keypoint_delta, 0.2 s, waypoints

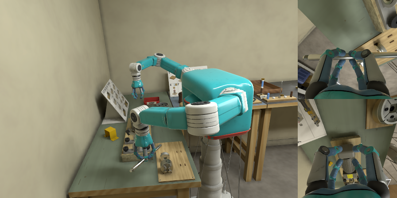R -112 434 1292, 1 100 0, 62 0 -78, 38, tips 0 -26 123, 26 0 123, 0 26 123, -26 0 123. L -61 531 710, 0 100 1, -16 -1 99, 16, tips 0 13 121, 15 0 121, 0 -16 122, -16 0 122. Base. Camera 634, -3 33 94, 100 8 0

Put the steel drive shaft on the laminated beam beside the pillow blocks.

R500500500503500497498500504t500500500i500500500m500500500r500500500 L475500483494500482504500516t500474481i464499469m500538467r538499466 B500500500
